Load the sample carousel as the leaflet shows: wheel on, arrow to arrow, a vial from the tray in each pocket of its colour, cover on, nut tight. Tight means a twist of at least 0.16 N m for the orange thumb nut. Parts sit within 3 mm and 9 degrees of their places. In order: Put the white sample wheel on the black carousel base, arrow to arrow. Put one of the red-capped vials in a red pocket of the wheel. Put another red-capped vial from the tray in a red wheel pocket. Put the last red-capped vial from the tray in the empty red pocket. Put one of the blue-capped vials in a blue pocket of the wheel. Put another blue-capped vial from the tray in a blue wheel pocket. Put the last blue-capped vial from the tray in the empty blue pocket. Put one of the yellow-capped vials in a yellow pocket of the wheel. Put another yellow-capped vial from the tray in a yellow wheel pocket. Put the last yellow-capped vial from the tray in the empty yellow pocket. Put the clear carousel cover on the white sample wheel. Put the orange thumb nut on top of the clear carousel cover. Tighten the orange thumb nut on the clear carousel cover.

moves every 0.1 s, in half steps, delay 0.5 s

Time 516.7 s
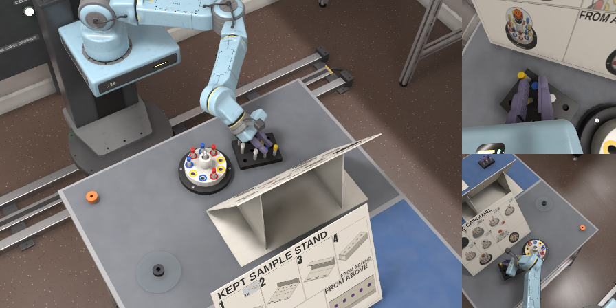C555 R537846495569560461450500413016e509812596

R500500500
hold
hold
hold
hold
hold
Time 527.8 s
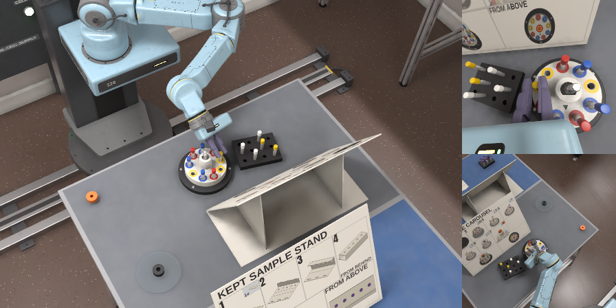C555 R504843488551560438422500437010e509811595

R500488500
R500478500
R517474507500498500500
R537474515500496500500
R560478527500494500500e504496538
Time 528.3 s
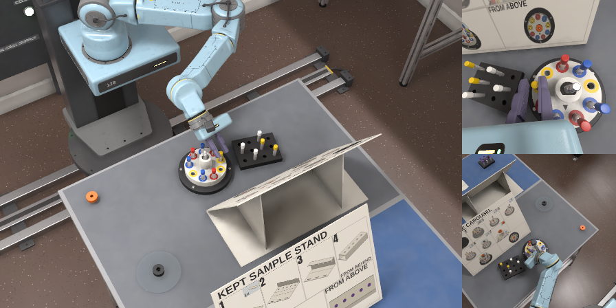C555 R504843488550560438422500437016e509811596

R576486536500492500500e504506547
R587494541500490500500e503506549
R582500536500492500500e502508542
R573508533500492500500e501514533
R556514526500494500500e501516529
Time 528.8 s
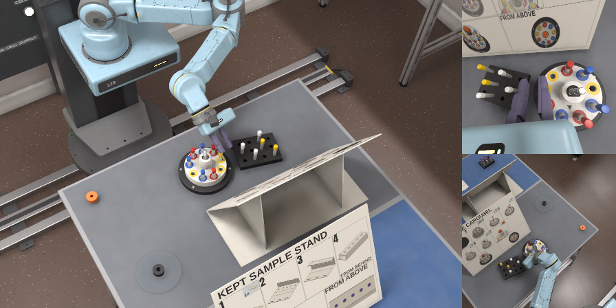C555 R508838490551560439423500436016e509807598

R532516516e501518513
R514516508500498500500
R502510501
R500506500
hold
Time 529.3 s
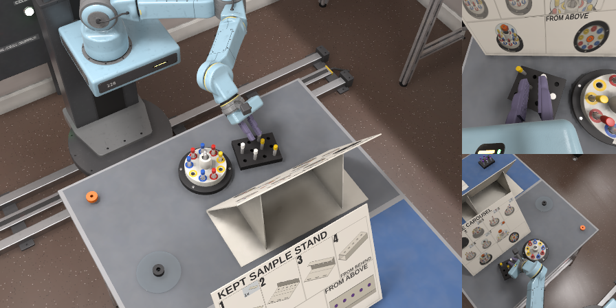C555 R529837500556560443429500430016e509809610

hold
hold
R500510500
R502520501
R503524503
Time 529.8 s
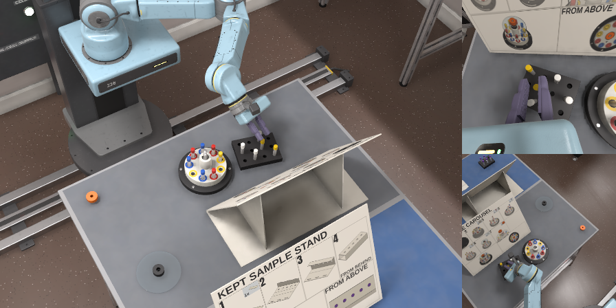C555 R534840502557560444430500429016e510812612

R505524504
R503520503
R502514501
R500506500
R500504500
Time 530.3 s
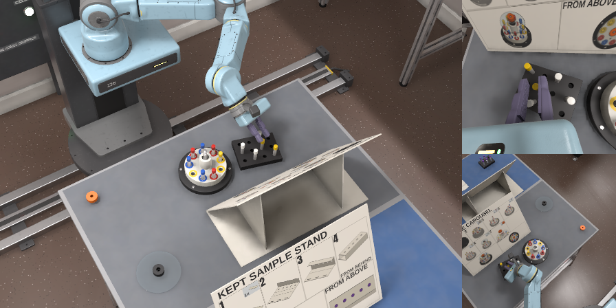C555 R534843502557560444430500429016e510814612

hold
R500500500500500500484
hold
hold
hold
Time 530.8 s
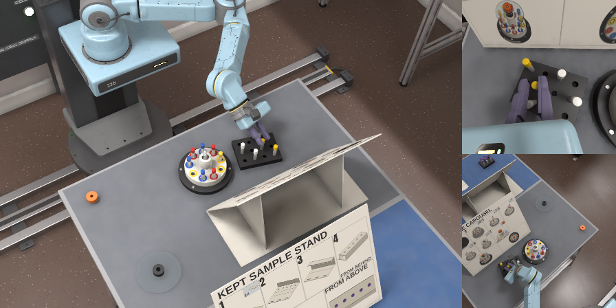C555 R535847503557560444430500429016e510817613

hold
hold
hold
hold
R500488500
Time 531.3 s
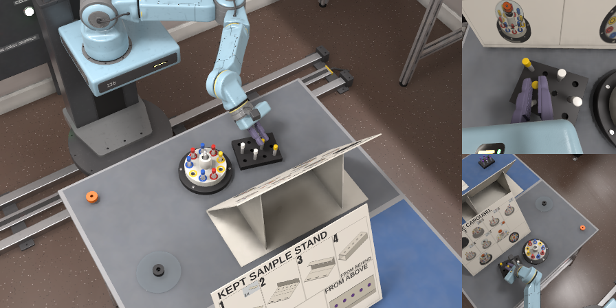C555 R535847503557560444430500429011e510817613

R500470500
R498446499e499462497
R492430492e498452495
R474428474500504500500e497448477
R454436455500508500500e495448461
R441452445500512500500e494462452
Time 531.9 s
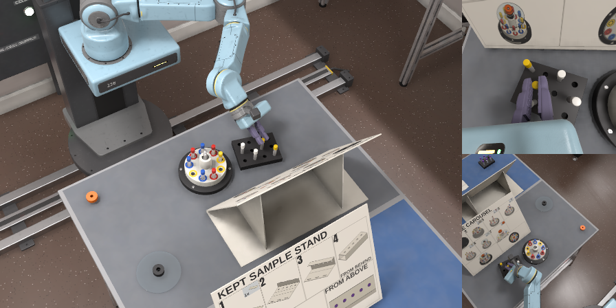C555 R535845503557560444430500429010e510816613

R430464440500514500500e493470445
R421474439500514500500e492476442
R415482443500512500500e490480442
R413494455500512500500e489484448
R407506463500514500500e491492455
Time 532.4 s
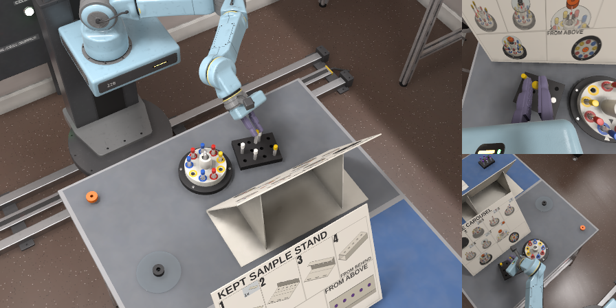C555 R527828496554560441427500432010e509803608

R406518472500514500500e493502460
R411528480500512500500e491504459
R429540488500510500500e495514470
R447546491e498528473
R474540496500504500500
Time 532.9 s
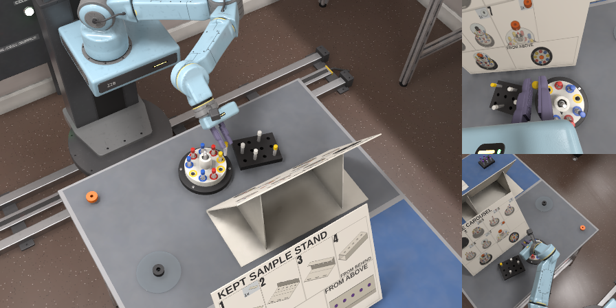C555 R505823481547560435419500441010e506797593

R490526498
R500512500
hold
R500502500
hold
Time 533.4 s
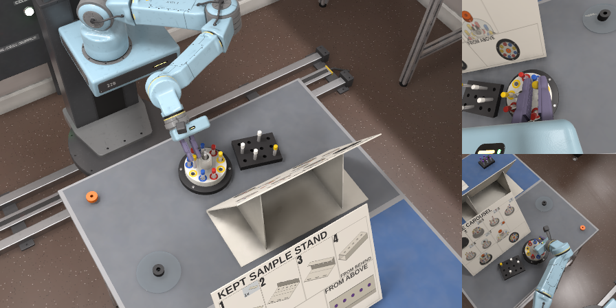C555 R485833477541560431414500449010e505800583

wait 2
R500512500
R500522500
R500530500
R500530500
R500526500
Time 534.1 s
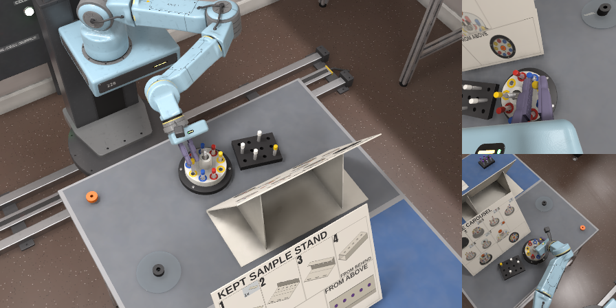C555 R485835476540560431414500450010e505803582

R500518500
hold
R500502500
hold
hold
